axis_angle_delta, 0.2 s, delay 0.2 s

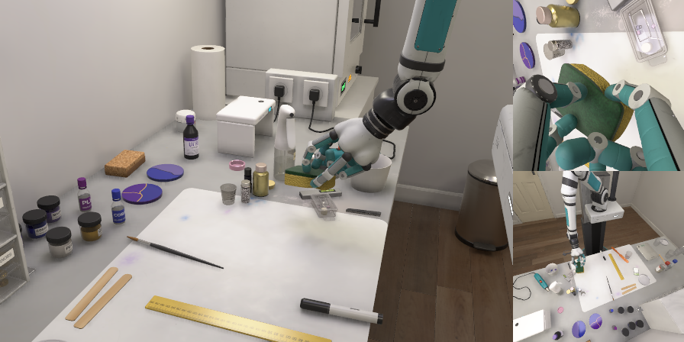R 442 -302 125, 62 -2 -78, -45 81 -37, 38, tips 0 -33 147, 25 -10 150, -13 -17 94, -17 21 150, -31 -10 147. Camera 265 642 576, 29 -86 -42, -94 -33 2

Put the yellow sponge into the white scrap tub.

position: -1.0 -4.2 2.8; rotation: 0.54 0.04 -0.84 36.6; gripper: 2.4; thumb: 0.0 0.0 0.0; index: -0.8 0.4 -0.3; middle: 0.0 0.0 0.1; ring: 0.6 -0.6 -0.3; little: 0.0 0.0 0.0
